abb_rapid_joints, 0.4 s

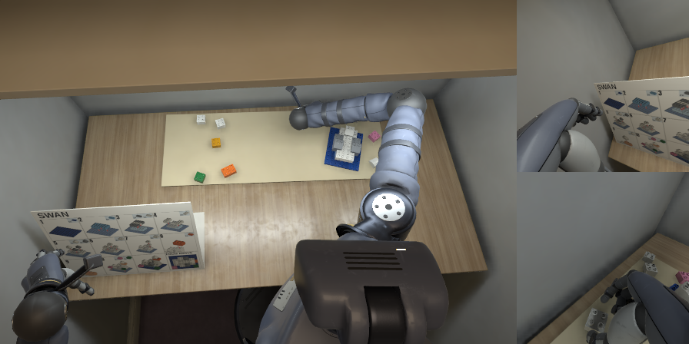R joints 74 71 -109 98 38 -80 167, 473 -544 50, 40 -15 -90, -36 -93 0, 28, tips 15 17 124, 15 77 125, 6 43 74, -10 40 66, -21 39 59. L joints 61 64 -35 119 66 -94 41, 503 313 340, 0 0 -100, -100 0 0, 96, tips 15 12 123, 21 -106 124, 4 -106 125, -13 -107 122, -28 -104 102. Torso joints 734. Camera 167 85 1098, 24 -29 -93, -74 -68 2
T_ROB_R: MoveAbsJ [74.0,70.7,-109.5,98.1,37.9,-80.1,167.0], vmax, fine, tool0;
T_ROB_R: g_MoveTo 28.1;
T_ROB_R: Set_thumb [14.9,16.8,124.3];
T_ROB_R: Set_index [15.2,76.5,125.2];
T_ROB_R: Set_middle [6.4,43.3,74.3];
T_ROB_R: Set_ring [-9.8,40.1,65.6];
T_ROB_R: Set_little [-21.0,39.4,59.2];
T_ROB_L: MoveAbsJ [61.0,64.5,-34.7,119.2,65.8,-94.3,41.0], vmax, fine, tool0;
T_ROB_L: g_MoveTo 96.0;
T_ROB_L: Set_thumb [15.0,12.0,123.1];
T_ROB_L: Set_index [21.1,-105.6,124.2];
T_ROB_L: Set_middle [4.0,-106.2,125.3];
T_ROB_L: Set_ring [-12.6,-106.9,121.5];
T_ROB_L: Set_little [-28.2,-104.4,102.2];
Set_torso [734.1];

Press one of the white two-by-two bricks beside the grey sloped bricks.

T_ROB_R: MoveAbsJ [71.3,68.9,-109.7,95.3,37.0,-78.0,168.9], vmax, fine, tool0;
T_ROB_R: g_MoveTo 17.0;
T_ROB_R: Set_thumb [15.0,24.9,124.3];
T_ROB_R: Set_index [15.3,69.3,125.2];
T_ROB_R: Set_middle [5.7,43.6,74.3];
T_ROB_R: Set_ring [-9.9,40.2,65.0];
T_ROB_R: Set_little [-21.4,39.5,58.6];
